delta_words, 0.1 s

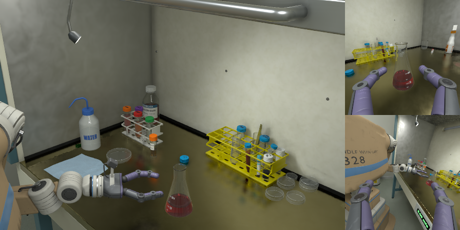R -120 470 411, -36 13 92, 92 -11 38, 126, tips 0 -74 146, 0 74 147. L -40 603 866, 98 7 16, 16 0 -99, 72, tips 0 45 146, 0 -43 147. Camera 697, 0 41 91, 100 -1 0

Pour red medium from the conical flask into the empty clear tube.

R right 0 L right 25 down 2 away 5 tipaway 0 close 2t500500500i500503500
